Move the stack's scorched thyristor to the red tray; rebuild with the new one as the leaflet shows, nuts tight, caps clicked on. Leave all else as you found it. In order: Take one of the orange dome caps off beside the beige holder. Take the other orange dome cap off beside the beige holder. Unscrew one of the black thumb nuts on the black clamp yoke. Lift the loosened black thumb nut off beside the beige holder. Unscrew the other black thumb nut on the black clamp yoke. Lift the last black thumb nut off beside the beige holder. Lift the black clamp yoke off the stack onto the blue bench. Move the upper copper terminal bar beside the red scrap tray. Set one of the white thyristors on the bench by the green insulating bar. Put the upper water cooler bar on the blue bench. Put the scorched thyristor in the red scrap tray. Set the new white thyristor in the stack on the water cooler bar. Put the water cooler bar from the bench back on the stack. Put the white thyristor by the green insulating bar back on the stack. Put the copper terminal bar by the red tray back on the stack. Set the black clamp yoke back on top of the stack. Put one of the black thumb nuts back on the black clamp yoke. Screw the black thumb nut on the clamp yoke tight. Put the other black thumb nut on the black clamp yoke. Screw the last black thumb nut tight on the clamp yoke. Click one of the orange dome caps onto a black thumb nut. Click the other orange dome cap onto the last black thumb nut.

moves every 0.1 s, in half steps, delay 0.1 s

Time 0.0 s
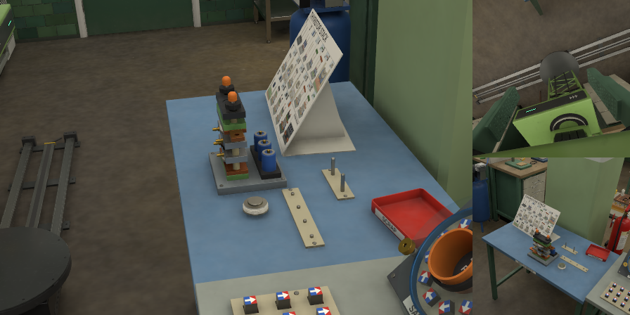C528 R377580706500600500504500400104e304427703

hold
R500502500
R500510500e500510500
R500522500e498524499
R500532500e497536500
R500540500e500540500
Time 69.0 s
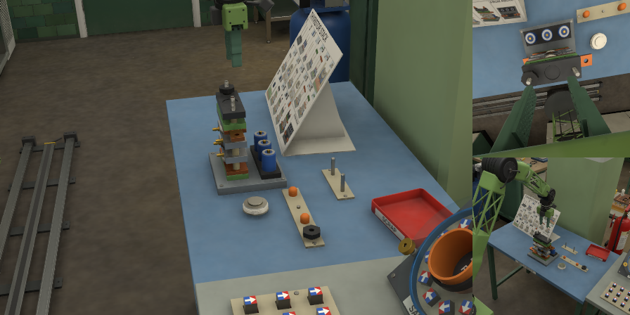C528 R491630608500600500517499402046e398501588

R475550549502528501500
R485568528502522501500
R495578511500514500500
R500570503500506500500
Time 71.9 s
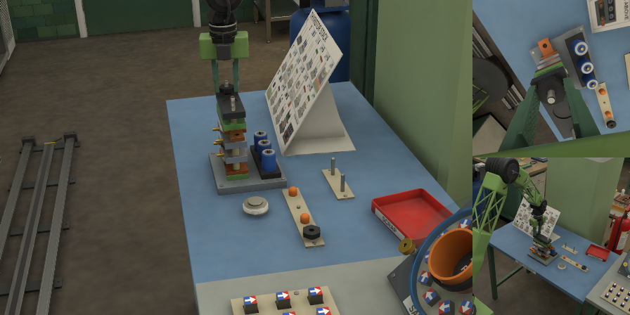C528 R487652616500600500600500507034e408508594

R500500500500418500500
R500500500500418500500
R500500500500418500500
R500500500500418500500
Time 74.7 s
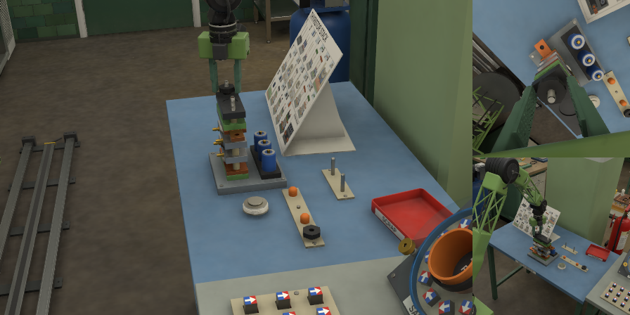C528 R487652616500600500593500463045e408507594

R500500500500580500500
R500500500500582500500
R500500500500582500500
R500500500500580500500
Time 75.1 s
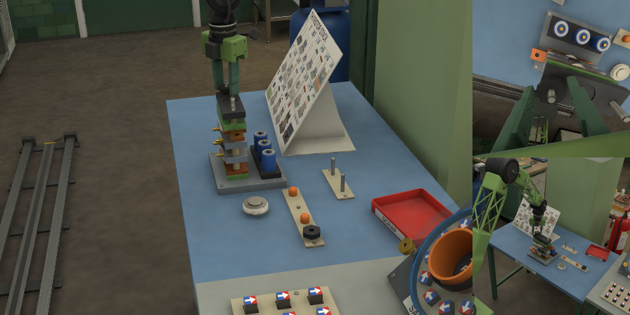C528 R487652616500600500561499421045e408507594

R500500500500580500500
R500500500500582500500
R500500500500582500500
R500500500500582500500
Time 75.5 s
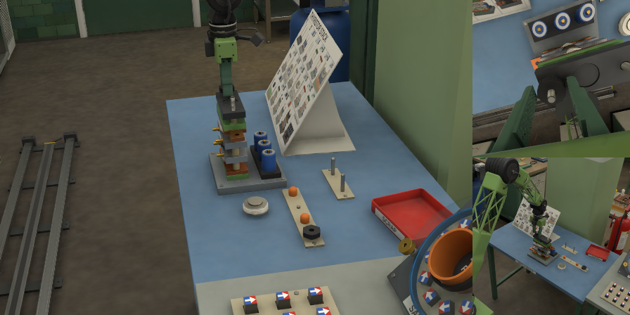C528 R487652616500600499496499400045e408508594

R500500500500582500500
R500500500500580500500
R500500500501580498500
R500500500501582498500
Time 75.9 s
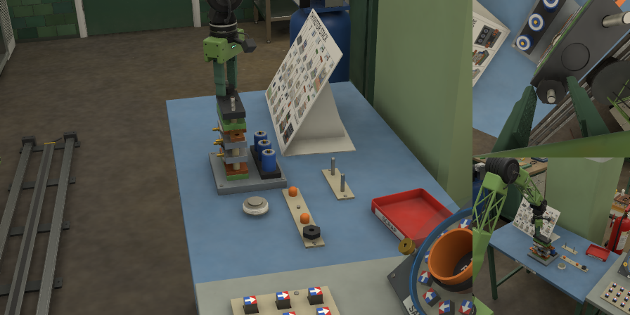C528 R487652616500600500446500416045e408508594

R500500500500582500500
R500500500500582500500
R500500500500582500500
R500500500500580500500
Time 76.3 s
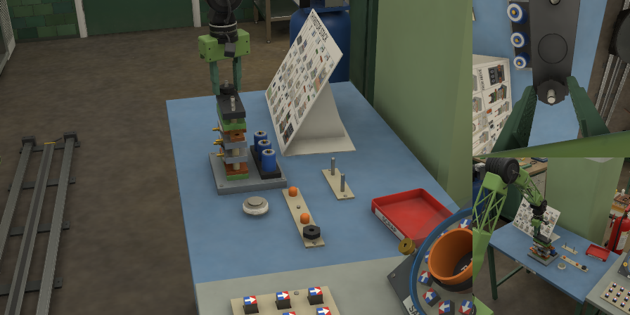C528 R487651616500600500404500471045e408507594

R502500501500580500500
R500500500500582500500
R500500500500582500500
R500500500500582500500
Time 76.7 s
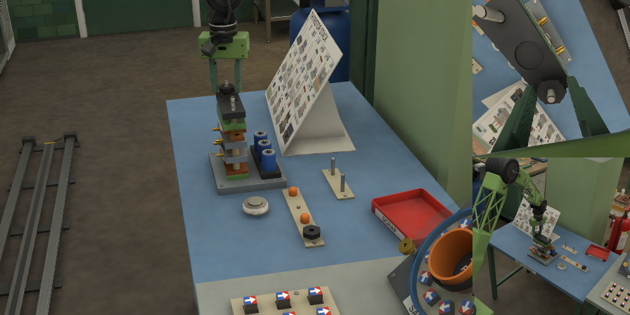C528 R487652616500600500403500524045e408507594

R500500500500580500500
R500500500500580500500
R500500500500582500500
R499500502500572500500
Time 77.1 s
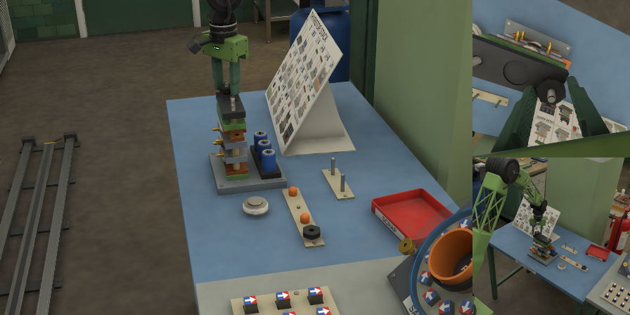C528 R488652616500600500434500576045e408508594

R500500500500540500500
R500502500500512500500
hold
hold
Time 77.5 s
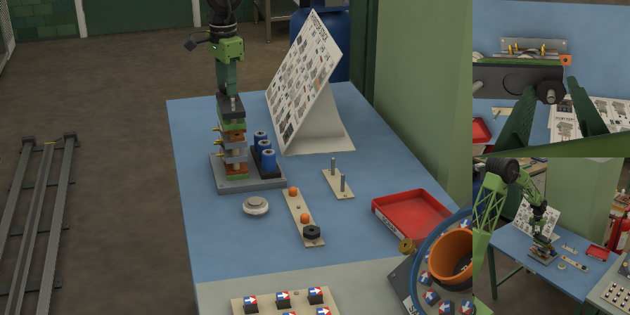C528 R487652616500600500456500590045e408508594

R500500500500492500460
R500500500500480500460
R500498500500454500460
R500498500500430500464
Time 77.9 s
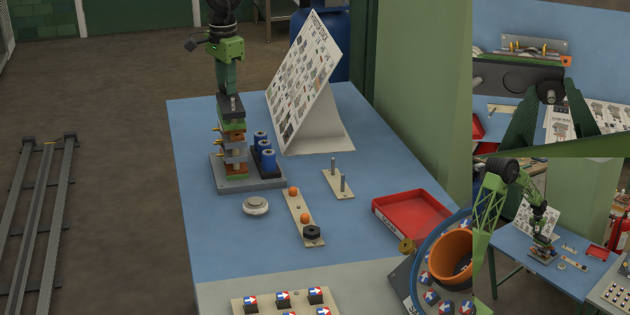C528 R487652616500600500441500581035e408507594

R500498500500420500500
R500498500500420500500
R502498501500418500500
R500498500500418500500
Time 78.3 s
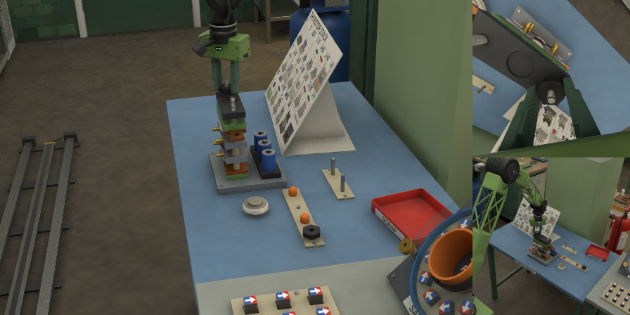C528 R487652616500600500408500540035e408508594

R500498500500418500500
R499498502500418500500
R499498502500420500500
R499498502500420500500
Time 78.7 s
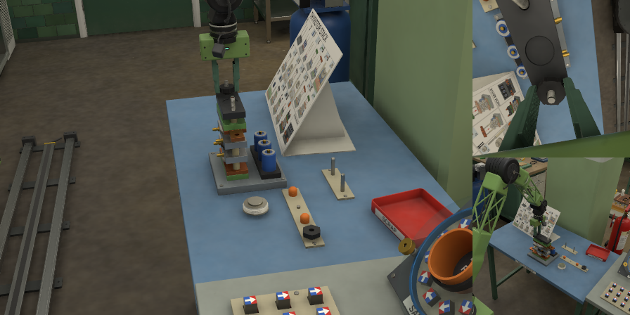C528 R487652615500600500404500472035e408508594

R500498500500418500500
R500498500500418500500
R499498502500418500500
R499498502500418500500
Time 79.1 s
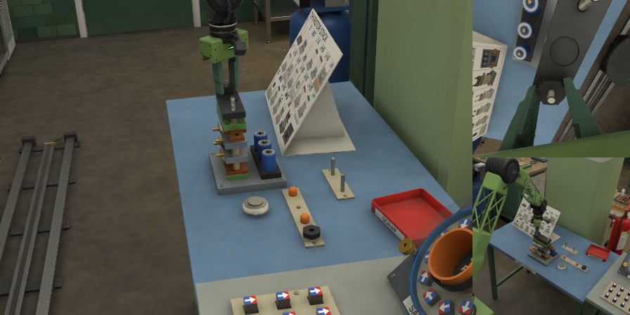C528 R488652616500600500432500427035e408508594

R499498502500418500500
R499498502500418500500
R499498502500420500500
R500498500500420500500
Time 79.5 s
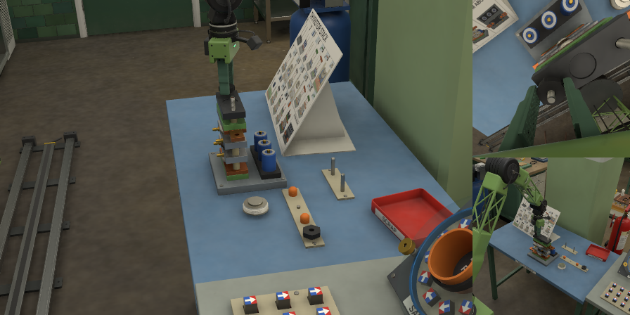C528 R488652616500600500487500401035e408507594

R500498500500418500500
R500498500500418500500
R499498502500418500500
R499498502500418500500
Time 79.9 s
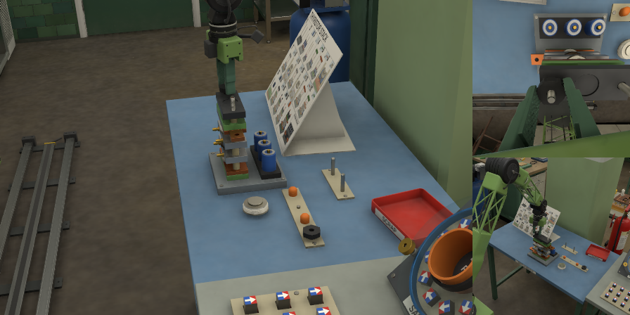C528 R488652616500600500547500412035e408507594

R500498500500418500500
R500498500500418500500
R500498500500420500500
R500498500500420500500
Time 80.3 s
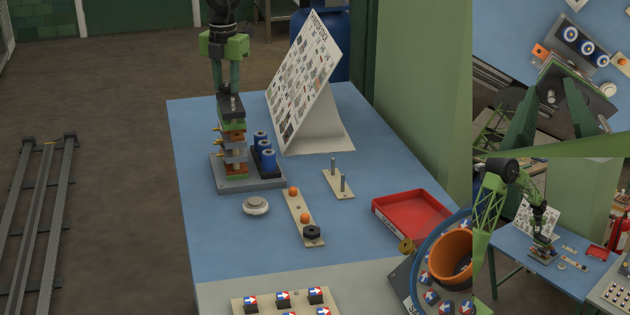C528 R488652616500600500590500455035e408507594

R500498500500418500500
R500498500500418500500
R500498500500418500500
R500498500500418500500
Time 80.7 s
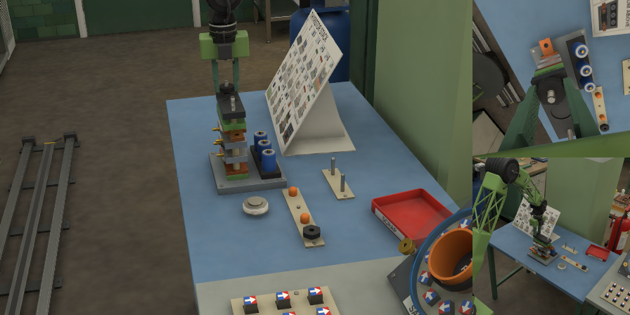C528 R487651616500600500599500515035e407507594

R500498500500418500500
R500498500500420500500
R500498500500420500500
R500498500500418500500
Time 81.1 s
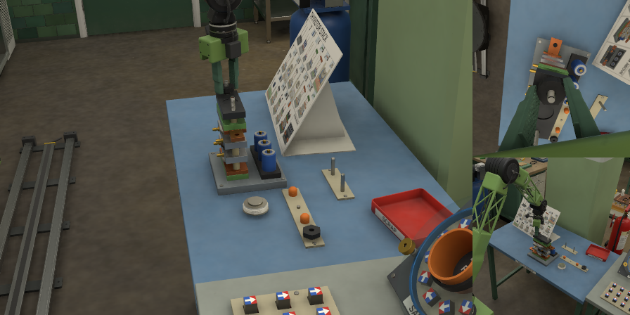C528 R487651616500600500572500569035e407507594

R500498500500418500500
R500498500500418500500
R500498500500418500500
R500498500500428500500
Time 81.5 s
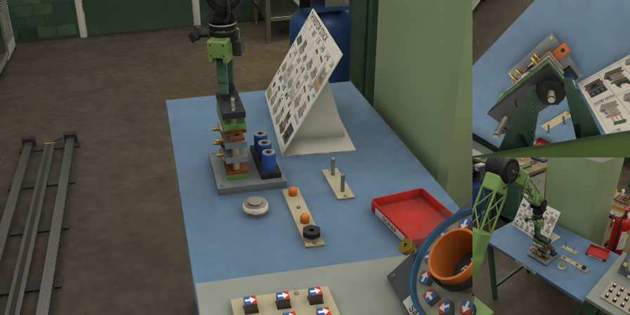C528 R487651616500600500518500598035e407507594

R500498500500460500500
R500498500500488500500
hold
hold
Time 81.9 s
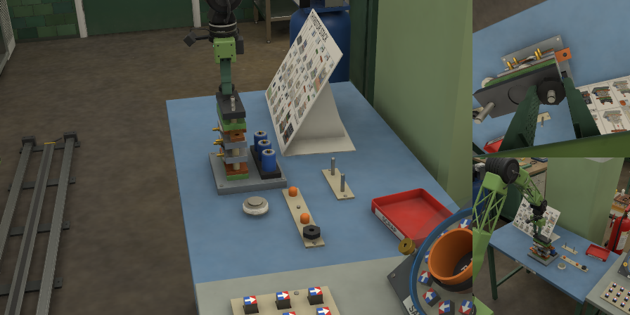C528 R487651616500600500493500600035e407507594

hold
hold
R502498501
R500496503
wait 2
R502496501500508500510
R502496501500520500509
R500496500500546500500
R500500500500568500500
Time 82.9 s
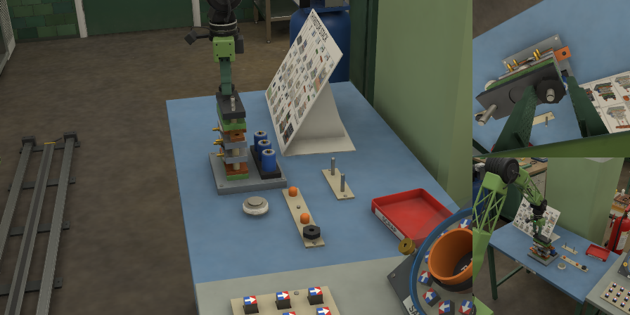C528 R488651616500600500504500600044e407507594

R500502500500578500500
R500502500500582500500
R500500500500582500500
R500500500500582500500
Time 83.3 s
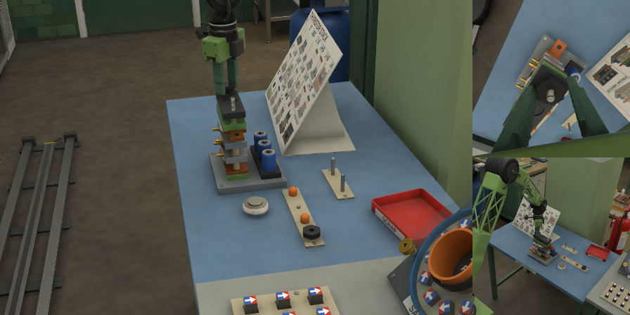C528 R488651616500600500565500576044e407507594

R500500500500582500500
R500500500500582500500
R500500500500580500500
R500500500500580500500
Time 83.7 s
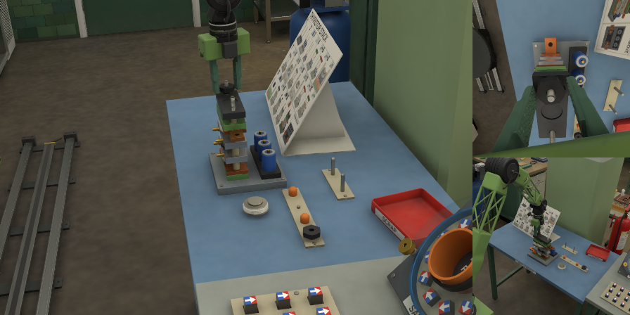C528 R488651616500600500595499531044e407507594

R500500500500582500500
R500500500500582500500
R500500500500582500500
R500500500500580500500
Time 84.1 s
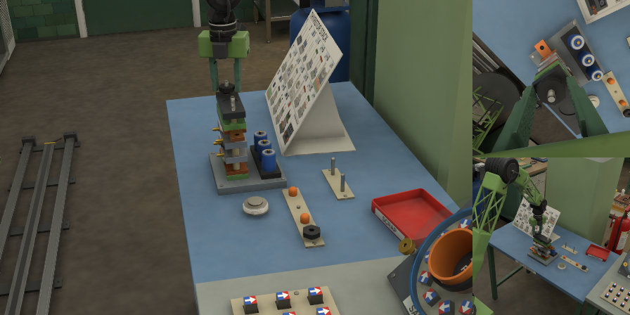C528 R488651616501600500593499463044e407507594

R500500500500580500500
R500500500500582500500
R500500500502582501500
R500500500502582501500
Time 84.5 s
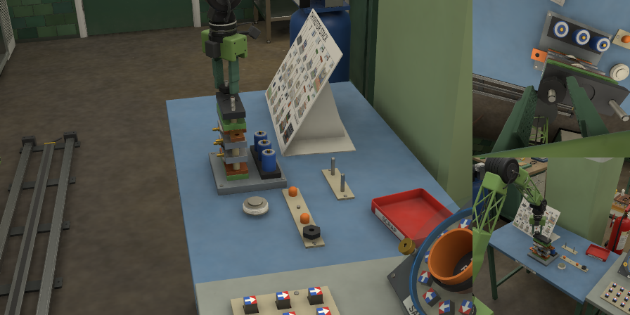C528 R488651616500600500555500416044e407507594

R500500500500582500500
R500500500500580500500
R500500500500580500500
R500500500500582500500
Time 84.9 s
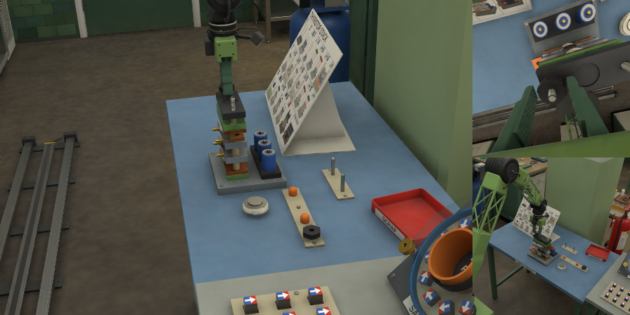C528 R488651616500600500504500400044e407507594

R499500502500582500500
R500500500500580500500
R500500500500580500500
R500500500500582500500
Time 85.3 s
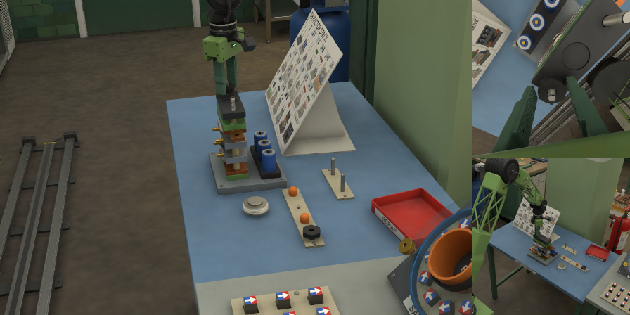C528 R488651616500600500446500416044e407507594

R500500500500582500500
R500500500500582500500
R500500500500582500500
R500500500500580500500
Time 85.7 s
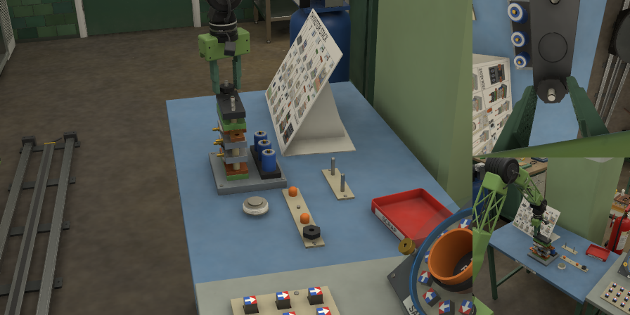C528 R487651616500600500407500463044e407507594

R500500500500580500500
R500500500500582500500
R500500500500582500500
R500500500500582500500
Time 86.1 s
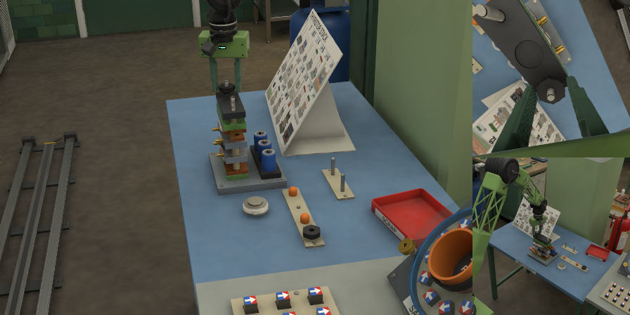C528 R487651616500600500403500524044e407507594

R500500500500582500500
R500500500500580500500
R500500500500580500500
R500500500500572500500
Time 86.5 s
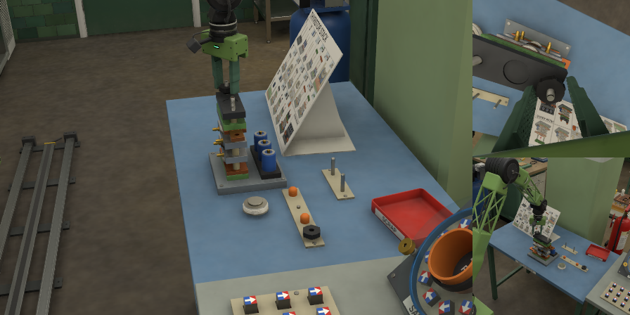C528 R488651616500600500440500580044e407507594

R500500500500540500500
R500500500500512500500
hold
hold
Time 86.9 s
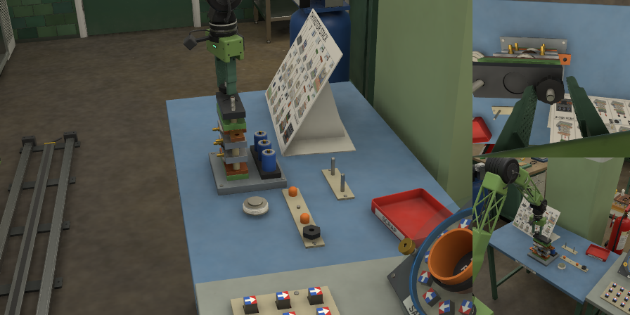C528 R487651616500600500456500590044e407507594

hold
hold
hold
R500502500
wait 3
R500500500500492500460
R500500500500480500460
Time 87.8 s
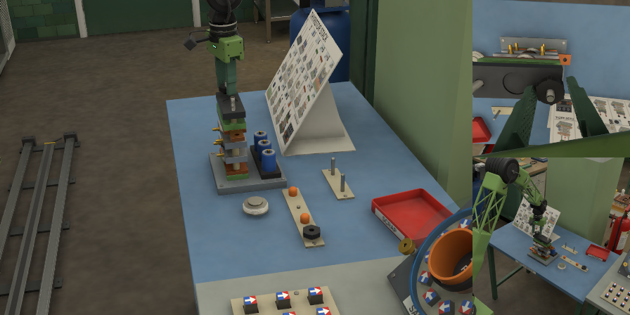C528 R487651616500600500455500589043e408507594

R500500500500456500460
R499498502500432500500
R500498500500420500500
R500498500500418500500
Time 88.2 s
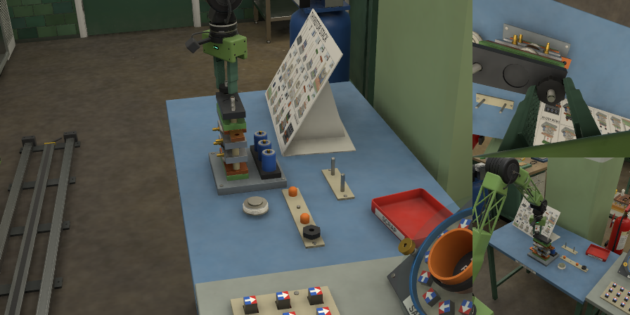C528 R488651616500600500430500572035e408507594

R500498500500418500500
R499498502500418500500
R499498502500418500500
R500498500500418500500
